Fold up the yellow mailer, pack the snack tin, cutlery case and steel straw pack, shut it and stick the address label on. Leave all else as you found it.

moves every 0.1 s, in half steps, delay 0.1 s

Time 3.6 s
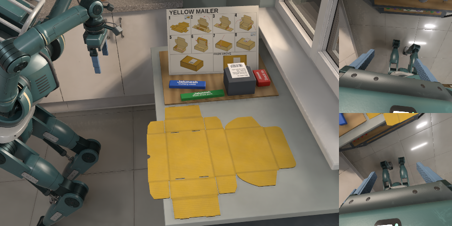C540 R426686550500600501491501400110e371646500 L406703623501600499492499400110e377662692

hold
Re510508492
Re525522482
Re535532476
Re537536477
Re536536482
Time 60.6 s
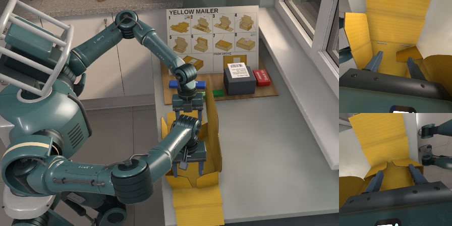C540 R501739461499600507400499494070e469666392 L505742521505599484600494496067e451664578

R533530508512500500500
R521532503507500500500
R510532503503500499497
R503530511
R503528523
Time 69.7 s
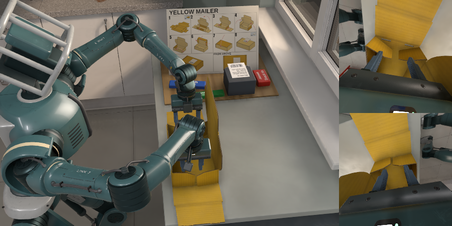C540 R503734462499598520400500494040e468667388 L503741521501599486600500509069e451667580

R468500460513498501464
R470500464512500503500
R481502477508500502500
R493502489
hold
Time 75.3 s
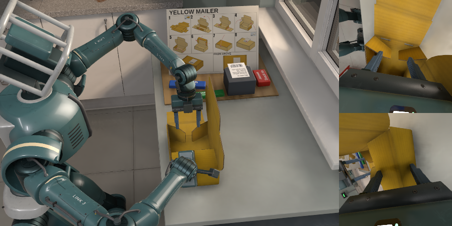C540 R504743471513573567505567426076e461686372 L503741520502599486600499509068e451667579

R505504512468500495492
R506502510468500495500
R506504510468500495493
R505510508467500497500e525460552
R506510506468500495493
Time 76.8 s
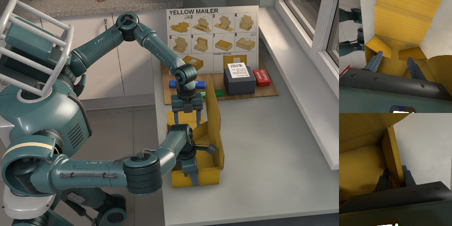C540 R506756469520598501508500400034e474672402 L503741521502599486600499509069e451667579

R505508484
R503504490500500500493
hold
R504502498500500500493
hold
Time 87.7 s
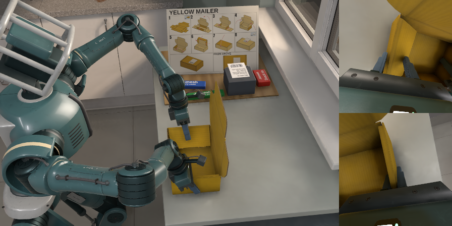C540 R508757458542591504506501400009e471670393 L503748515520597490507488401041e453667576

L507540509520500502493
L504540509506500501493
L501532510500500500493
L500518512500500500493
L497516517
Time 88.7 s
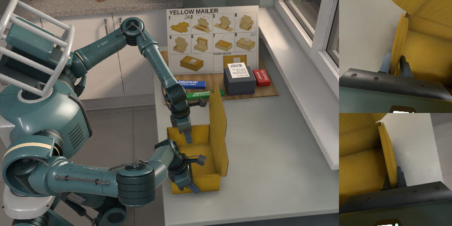C540 R508757459542591504506501400009e471670393 L505755517520598498507497400025e455669574

L500512512507498483493
L500510512508498475500e495498509
L499506509508498470500e494510515
L499504509507500472493
L499512506504500481493
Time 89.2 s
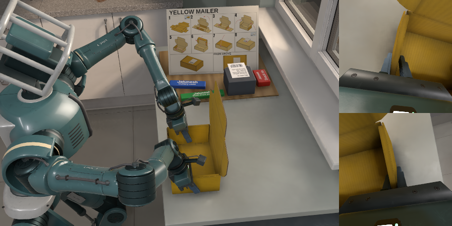C540 R508757459542591504506501400009e471670393 L505754518537593501507498400020e453669577

L500522504504500493493
L500530504
L501536503503498502494
L499536502
hold
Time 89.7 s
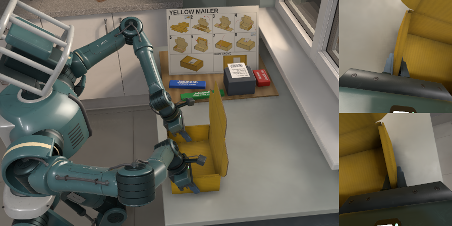C540 R508757459542591504506501400009e471670393 L505755519545589503508499400011e453670577

hold
L498526499501500503497
hold
L501528498
L501532498
L501534498
L500536500
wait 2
L499540497
L499542497
L501546498
L500548500499500502500
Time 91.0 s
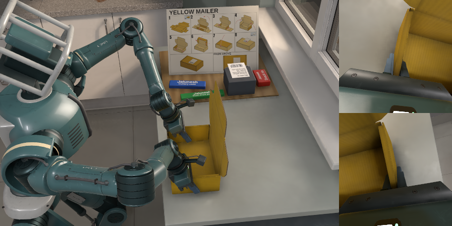C540 R507757459542591504506501400009e471670393 L505756519545589503508500400011e454671577

hold
hold
L500532496501500503519
L500516493
L502500489
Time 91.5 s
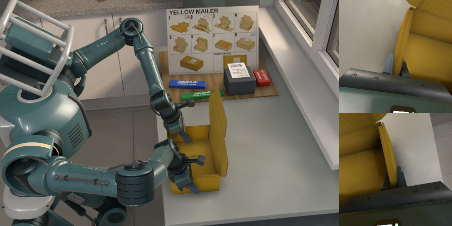C540 R507757459542591504506501400009e471670393 L504756519543590503507499400018e454671577

L504488489501500498500
L505494491501498510500
L505502499500498523500
L503508499500500532500
L501510498498500534492
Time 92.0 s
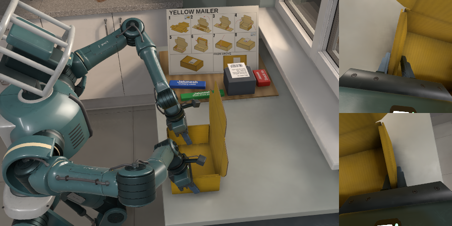C540 R507757459542591504507501400009e471670393 L505755517532595502507499400030e455670575

L499508502
L499504506499500506492
L499504509499500502492
L500504512
L501504510500500500497
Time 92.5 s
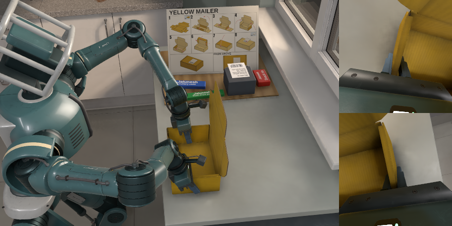C540 R508757459542591504507501400009e471670393 L504756518519598500507499400016e455672575

hold
R500504500499500497500
L501504505503498499494
hold
L502504501502500501496
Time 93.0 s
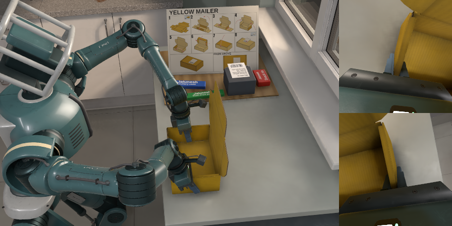C540 R508757459542591504507501400009e471670393 L504756519519598501508499400009e455672575

R502504501 L502504501500500500500
L500502500500500500504
L501502498499500497500
L501500498500500493500e499490497
L501496498501500482500
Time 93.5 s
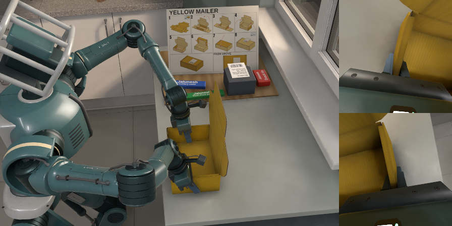C540 R508757459542591504507501400009e471670393 L504757519521598501507499400013e455672575

L500492500503500472500
L500492500502500469500
L500494500501500470495
L501502498501500482500
L500512496500500493500
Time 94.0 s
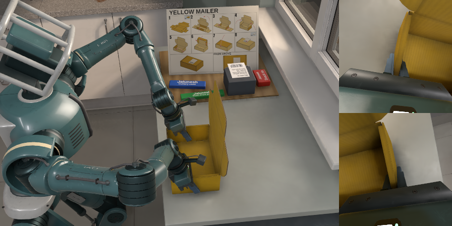C540 R508757459542591504507501400009e471670393 L505755519543590503508499400010e453669577

L499520495
R503504499 L498528496
L498532496
L498534496e507528500
L498534496
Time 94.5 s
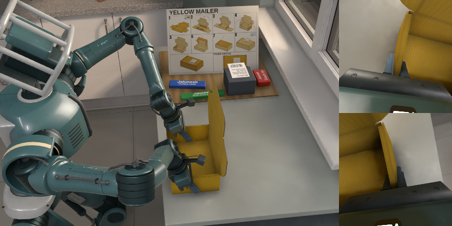C540 R507757459542591504507501400009e471670393 L505756519545589503508500400010e454670577

hold
hold
R502504501501500498500 L499518497500500500497
R502506504500500500500 L501508503
R509506517 L507504516
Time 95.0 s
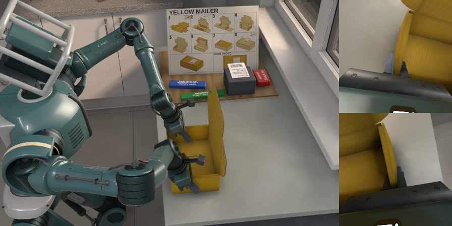C540 R507757459542591504507501400009e471670393 L505756519544590503508500400009e454671577

R519506535 L516504532
R529506557 L526504555e476524541
R534506571500500500504 L531506569e469530549
R536506580 L535506579e467520543
R536506580 L535506579501500498500e472510532
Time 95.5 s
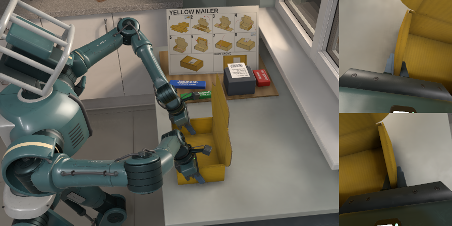C540 R513757471541591504508500400009e474671403 L510756531544590503508500400009e449674585

R536506580 L535506579e470504531
R537506582501500498500 L534506580e470514531
R537506582 L534506580e473528530
R536506577 L534508576
R531504565 L530508564
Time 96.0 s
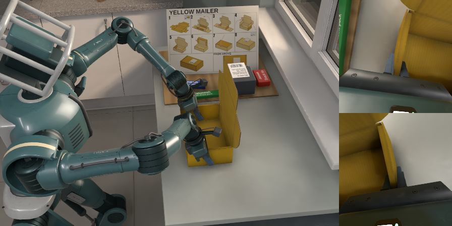C540 R522757492541591504509501400009e477677422 L519756552544590504509500400009e441677593

R523504548 L521508547
R514504527 L510508527
L505508512
L502508504499500497500
hold
R503504502501502498521 L503508502501500498521
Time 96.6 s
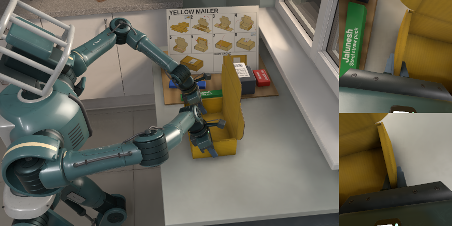C540 R526757500541591504509501400009e477681433 L522756560544590504509500400009e439679595

R503502502 L503504502
R503500502
R503500502499500497500 L502504501499500497500
R499494502 L499496502
R481458500 L477456500
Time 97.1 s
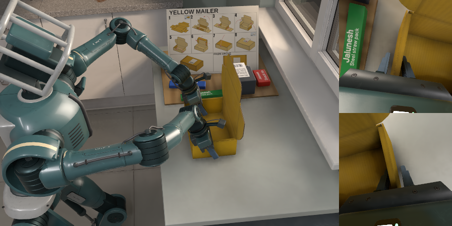C540 R526757500542591505509501400030e477680432 L522756560545589504509500400030e438679595

R463418496 L454410499
R450392494 L439384501498492499500
R447394487499502502514 L435390512495478501540e436464530
R447412464500502504500 L430414544488450505540e432476529
R444428437500500507500 L420434576482424508540
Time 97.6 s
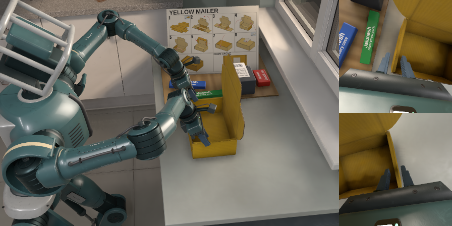C540 R517737499542591504509501400031e475666426 L511735561545589505516498401032e426672602

R444446414499500509500 L415454596479412508500
R446460403498500508500 L418466603479410508500
R446470398498502508500e469472400 L419474605479410508500
R447474394498502511500e461478398 L418474607479408508500
R448476395498500511500e456488397 L418474607479410508500
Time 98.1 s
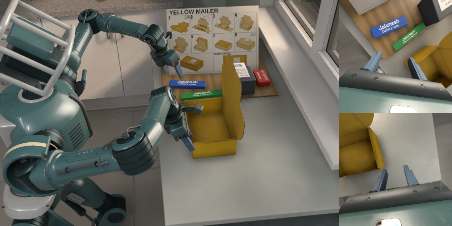C540 R503723477537593504508501400044e469656402 L489722585530594517579485440072e406676610

R448476395498500511500e449496398 L419474605479410508500
R448476395497502510500 L419474605479408508500
R448476395497502510500 L417474604480410507500
R449476393499500509500 L417474604480410507500
R451478402499500509500 L424476597481414509500
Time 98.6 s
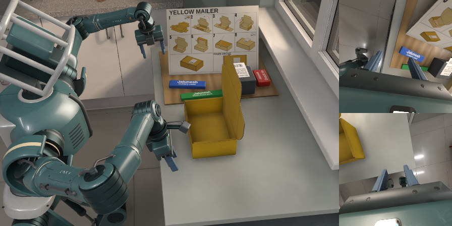C540 R488715447529596502508500400044e450656370 L466714615510599513595487528072e389686612

R468486437 L447484566487440506500
L472492535494468503500
L486496520496484502500
R503502499 L491496515498488503500
L489496514499488502500
